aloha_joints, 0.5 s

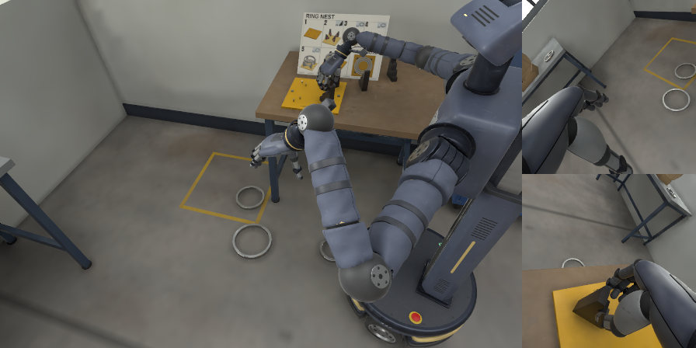R joints 58 53 -46 77 95 -77 -50, 590 -327 825, 1 0 -100, 45 89 0, 30, tips 14 23 125, 21 68 126, 3 68 125, -13 67 122, -28 66 109. L joints 29 82 8 127 84 -95 36, 407 373 1023, 0 0 -100, -100 0 0, 96, tips 15 12 123, 21 -106 124, 4 -106 125, -13 -107 122, -28 -104 102. Torso joints 567. Base. Camera 71 867 1624, 44 -54 -72, -82 -56 -8
[0.509, 1.438, 0.142, 2.216, 1.469, -1.653, 0.622, 1.00, 0.015, 0.012, 0.123, 0.021, -0.106, 0.124, 0.004, -0.106, 0.125, -0.013, -0.107, 0.122, -0.028, -0.104, 0.102, 1.005, 0.930, -0.802, 1.335, 1.666, -1.339, -0.879, 0.31, 0.014, 0.023, 0.125, 0.021, 0.068, 0.126, 0.003, 0.068, 0.125, -0.013, 0.067, 0.122, -0.028, 0.066, 0.109, 0.567, 0.000, 0.000, 0.000]

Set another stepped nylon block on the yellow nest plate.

[0.503, 1.433, 0.149, 2.216, 1.466, -1.657, 0.621, 1.00, 0.015, 0.012, 0.123, 0.021, -0.106, 0.124, 0.004, -0.106, 0.125, -0.013, -0.107, 0.122, -0.028, -0.104, 0.102, 1.005, 1.111, -0.721, 1.389, 1.724, -1.381, -0.787, 0.52, 0.015, 0.014, 0.125, 0.021, 0.080, 0.126, 0.004, 0.080, 0.125, -0.013, 0.080, 0.121, -0.027, 0.081, 0.109, 0.568, 0.000, 0.000, 0.000]
